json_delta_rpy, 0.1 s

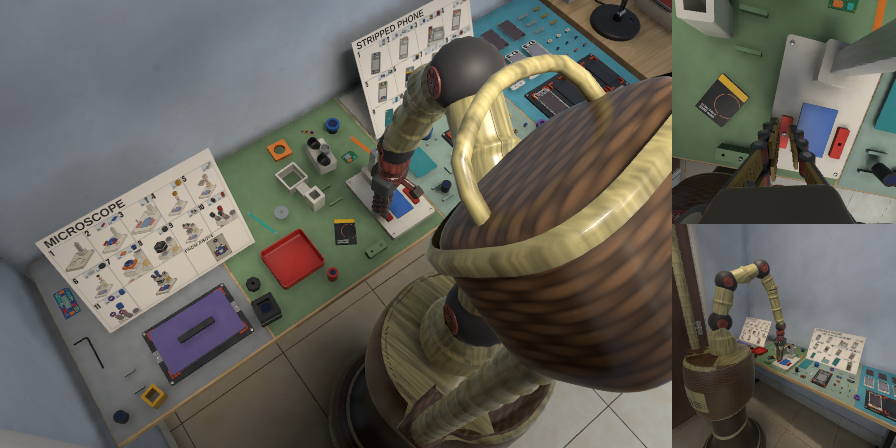R 396 -217 851, 0 0 -100, 7 -100 0, 14. Base. Camera 42 404 2092, 29 -35 -89, -73 -68 3

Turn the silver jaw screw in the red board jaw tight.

{"arm": {"position": {"x": -0.8, "y": 1.4, "z": -0.1}, "rotation": {"roll": 0.3, "pitch": 0.0, "yaw": 12.6}}}
